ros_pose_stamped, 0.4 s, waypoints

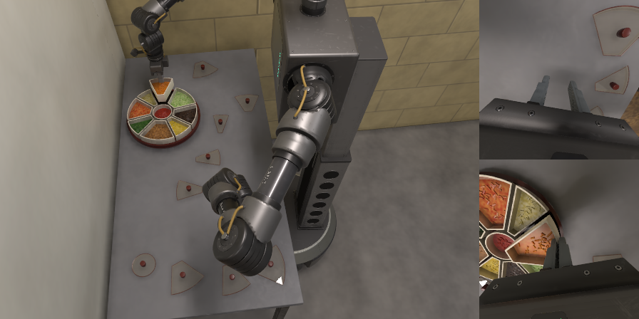R 571 -290 102, 0 0 -100, 6 -100 0, 3. L 257 361 95, 0 0 -100, 9 100 0, 37. Base. Camera 258 871 1257, -1 -54 -84, -100 2 0
right_pose: {position: {x: 0.5706, y: -0.2904, z: 0.1022}, orientation: {x: 0.999, y: 0.032, z: -0.001, w: 0.000}}
right_gripper: {position: 0.0030}
left_pose: {position: {x: 0.2568, y: 0.3614, z: 0.0954}, orientation: {x: 0.046, y: 0.999, z: 0.001, w: 0.001}}
left_gripper: {position: 0.0375}
base: {forward: 0.0000, left: 0.0000, turn_left: 0.000}

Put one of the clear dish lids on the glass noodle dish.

right_pose: {position: {x: 0.5702, y: -0.2905, z: 0.1028}, orientation: {x: 0.999, y: 0.034, z: 0.000, w: 0.000}}
right_gripper: {position: 0.0000}
left_pose: {position: {x: 0.1574, y: 0.4780, z: 0.0811}, orientation: {x: 0.045, y: 0.999, z: 0.001, w: 0.001}}
